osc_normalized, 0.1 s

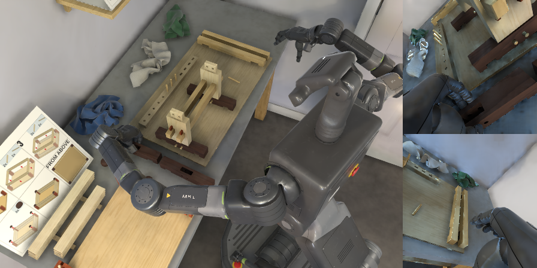R 390 -431 191, 20 0 -98, 98 0 20, 96, tips 15 -11 123, 21 105 125, 4 106 125, -12 105 122, -27 100 105. L 597 247 33, 0 0 -100, -27 96 0, 31, tips 16 -24 124, 21 -69 126, 3 -69 125, -13 -69 122, -27 -65 109. Base. Camera -130 575 1223, 40 -38 -83, -72 -69 -3

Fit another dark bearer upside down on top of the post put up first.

[0.005, 0.054, 0.014, 0.046, -0.029, 0.044, -0.60, 0.000, 0.029, -0.001, 0.000, -0.026, -0.001, 0.000, -0.022, -0.001, 0.000, -0.025, 0.002, 0.000, 0.000, 0.000, 0.000, 0.000, 0.034, 0.000, 0.000, 0.000, 0.67, -0.006, -0.002, 0.000, 0.000, 0.000, 0.000, 0.000, 0.000, 0.000, 0.000, 0.000, 0.000, 0.000, 0.000, 0.000, 0.000, 0.000, 0.000]
